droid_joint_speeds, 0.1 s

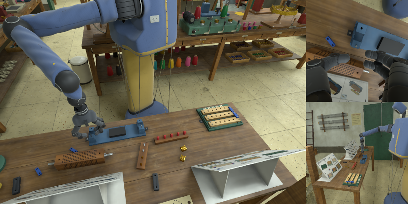R joints 105 96 -119 110 -78 -6 23, 460 -717 107, 1 1 -100, 16 99 1, 37, tips 0 -31 159, 15 29 160, -15 29 160. Torso joints 760. Base. Camera 1098 -800 880, -57 45 -68, 60 80 2

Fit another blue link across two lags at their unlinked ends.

[-0.20, 0.21, 0.21, -0.34, 0.05, 0.04, -0.69, 0.76, 0.000, 0.000, 0.000, 0.000, 0.000, 0.000, 0.000, 0.000, 0.000, -0.029, 0.000, 0.000, 0.00]
